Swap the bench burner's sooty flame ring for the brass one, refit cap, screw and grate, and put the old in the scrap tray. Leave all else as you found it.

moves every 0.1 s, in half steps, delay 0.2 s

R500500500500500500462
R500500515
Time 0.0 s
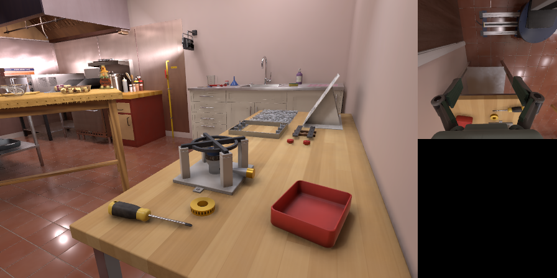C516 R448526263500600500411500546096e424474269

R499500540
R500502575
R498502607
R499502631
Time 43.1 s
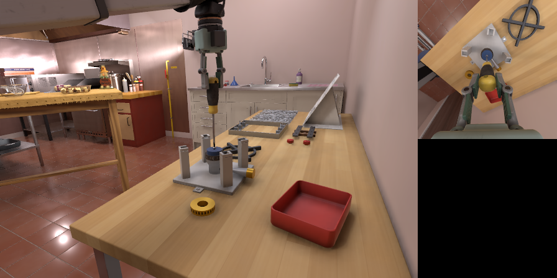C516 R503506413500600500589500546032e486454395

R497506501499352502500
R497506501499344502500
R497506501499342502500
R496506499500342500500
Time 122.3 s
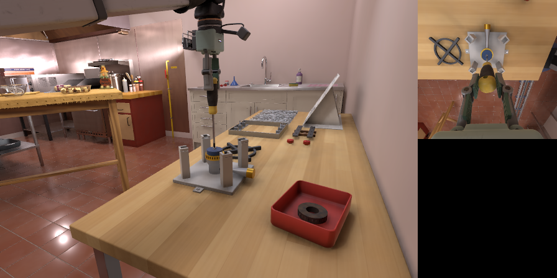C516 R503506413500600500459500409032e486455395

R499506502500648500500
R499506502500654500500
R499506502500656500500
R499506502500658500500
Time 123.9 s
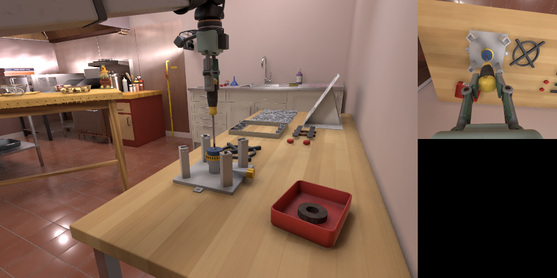C516 R503507413500600500545500589032e486455395

R501506498500658500500
R500506500500658500500
R500506500500648500500
R500506500500608500500
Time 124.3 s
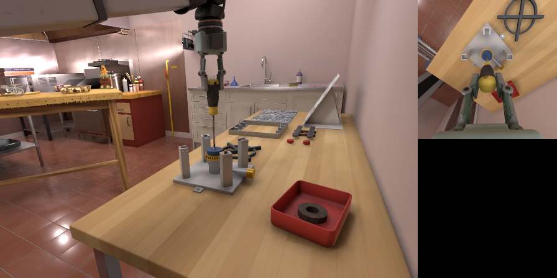C516 R503507413500600500598500522032e486455395

R500506500500562500500
hold
hold
hold
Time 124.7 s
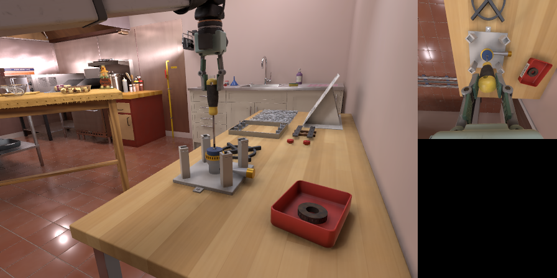C516 R503507413500600500591500458032e486455395

hold
R500500500500496500500
R500494500500482500500
R500492500500442500500
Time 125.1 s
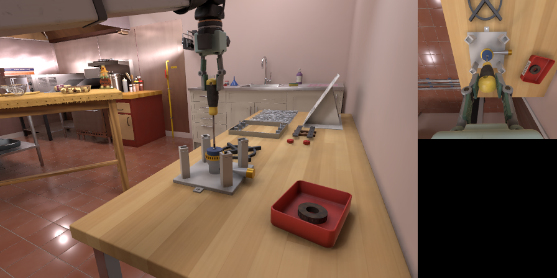C516 R503507413500600500589500455032e486455395

R500492500500398500500
R499496502500368500500
R501500503500354500500
R499500502500348500500
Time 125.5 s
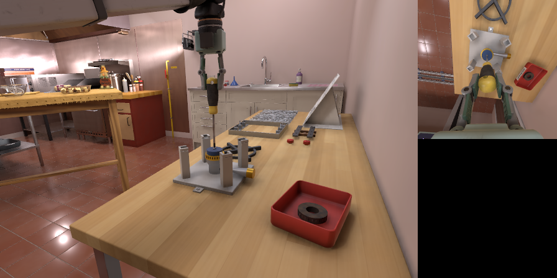C516 R503506413500600500598500480032e486454395

R499500502500346500500
R499498502500346500500
R499500502500346500500
R498500499500346500500
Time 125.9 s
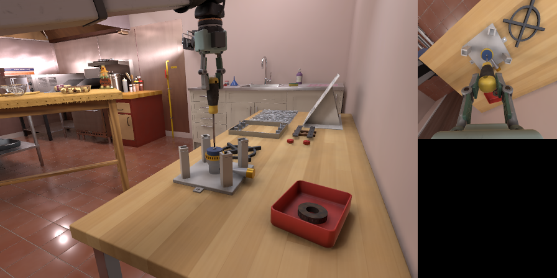C516 R503506413500600500581500559032e486454395

R498500499500346500500
R498500499500346500500
R498498499500346500500
R498498499500346500500
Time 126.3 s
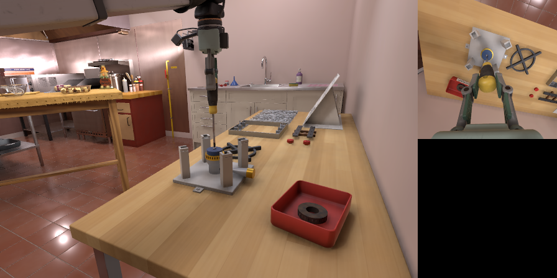C516 R503506413500600500507500600032e486454395

R498500499500346500500
R498500499500346500500
R501500498500346500500
R501500498500346500500
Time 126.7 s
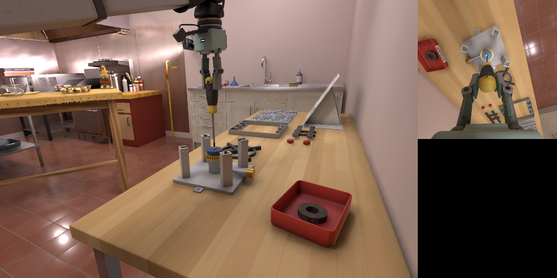C516 R502506413500600500429500570032e486454395

R501500498500346500500
R501500498500346500500
R501500498500346500500
R501498498501346498500
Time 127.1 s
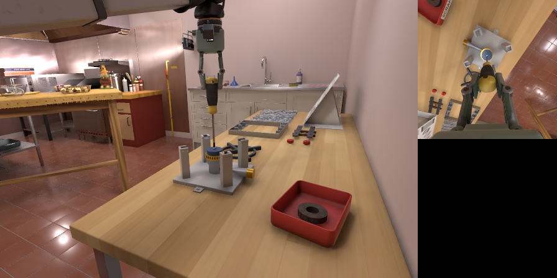C516 R502506413500600500400500491032e486454395

R500500500500354500500
R500506500500398500500
R500512500500454500500
R500512500500530500500
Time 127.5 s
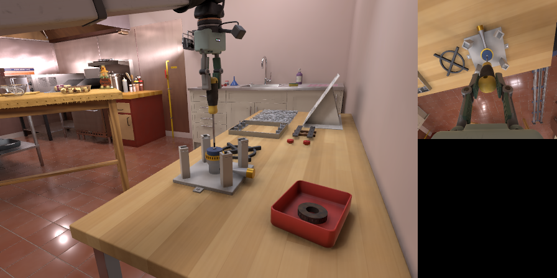C516 R502506412500600500441500419032e486454395

R498506499500590500500
R499506502500630500500
R499506502500648500500
R499506502500654500500
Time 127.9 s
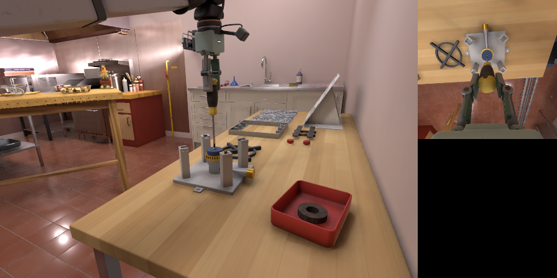C516 R502507412500600500443500418032e485455395

R499506502500658500500
R501506503500658500500
R501506503500658500500
R502506501500658500500
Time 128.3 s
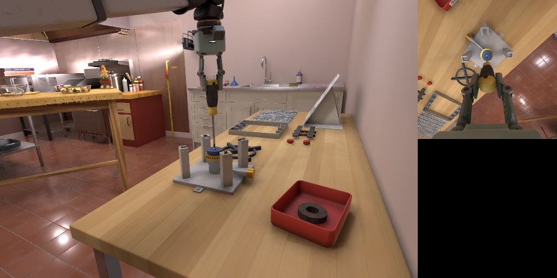C516 R502507413500600500401500486032e485455395

R502506501500658500500
R502506501500658500500
R502506501500656500500
R502506501500656500500
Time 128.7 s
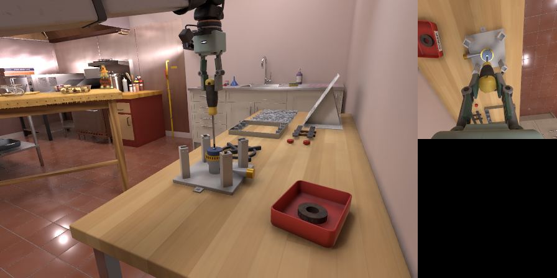C516 R502507413500600500426500567032e486455395

R502506501500658500500
R502506501500658500500
R502506501500658500500
R503506499500658500500
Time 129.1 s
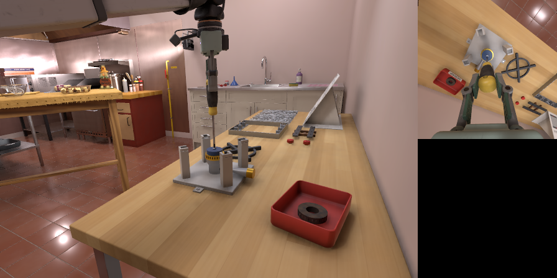C516 R502507413500600500503500600032e486455395

R503506499500658500500
R501506498500658500500
R501506498500658500500
R500506500500658500500
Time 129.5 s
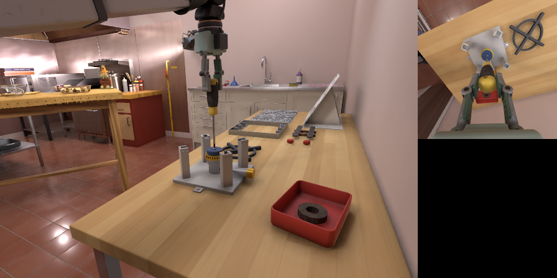C516 R503507413500600500579500561032e486455395

R500506500500650500500
R500506500500608500500
R500506500500562500500
hold
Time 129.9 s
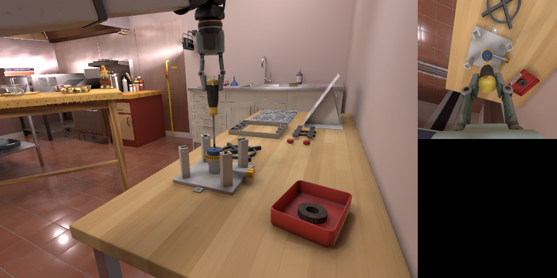C516 R503507413500600500598500480032e486455395

hold
hold
hold
R500500500500496500500
